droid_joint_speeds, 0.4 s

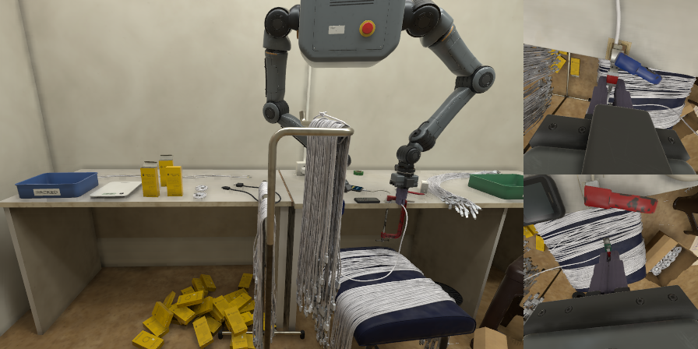R joints 31 54 -121 100 -6 -40 -83, 88 -301 37, 0 0 -100, 25 -97 0, 4. L joints 17 7 -117 77 -9 -70 139, 48 -13 12, 19 5 -98, 25 -97 0, 15. Torso joints 643. Base. Camera -1056 91 440, 95 19 -27, 20 -98 2

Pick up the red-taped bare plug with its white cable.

[0.00, 0.00, 0.00, 0.00, 0.00, 0.00, 0.00, 1.00, 0.02, 0.03, 0.03, 0.03, -0.02, 0.01, -0.02, 1.00, 0.000, 0.000, 0.000, 0.000]
